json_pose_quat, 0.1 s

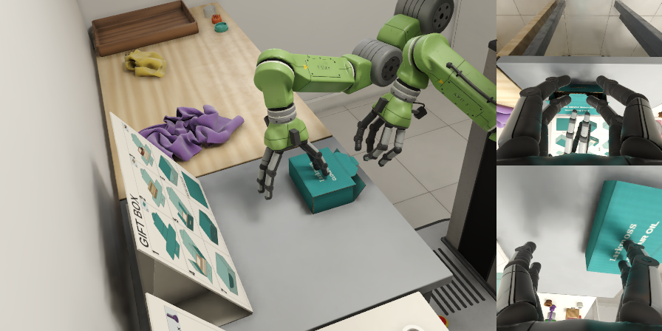R 530 -11 72, -1 23 -97, -99 -14 -3, 126, tips 19 -74 147, 18 74 146, -18 74 147, -18 -74 147. L 328 -26 70, 48 -1 -88, 2 100 0, 38, tips 19 33 147, 18 -21 147, -18 -21 147, -18 20 147. Base. Camera 797 732 769, -17 -76 -63, -94 31 -12
{"right": {"position": [0.530, -0.011, 0.072], "rotation": [0.087, -0.752, 0.649, 0.079], "gripper": 0.126, "thumb": [0.019, -0.074, 0.147], "index": [0.018, 0.074, 0.146], "middle": [-0.018, 0.074, 0.147], "ring": [-0.018, -0.074, 0.147]}, "left": {"position": [0.328, -0.026, 0.070], "rotation": [0.246, 0.010, 0.969, -0.004], "gripper": 0.038, "thumb": [0.019, 0.033, 0.147], "index": [0.018, -0.021, 0.147], "middle": [-0.018, -0.021, 0.147], "ring": [-0.018, 0.020, 0.147]}, "base": [0.000, 0.000, 0.000]}

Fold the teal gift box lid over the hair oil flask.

{"right": {"position": [0.529, -0.012, 0.068], "rotation": [0.095, -0.752, 0.648, 0.075], "index": [0.018, 0.071, 0.148]}, "left": {"position": [0.329, -0.025, 0.069], "rotation": [0.241, 0.011, 0.970, -0.002], "gripper": 0.020, "thumb": [0.019, 0.020, 0.146], "index": [0.018, -0.015, 0.146], "middle": [-0.018, -0.015, 0.146], "ring": [-0.018, 0.014, 0.146]}}
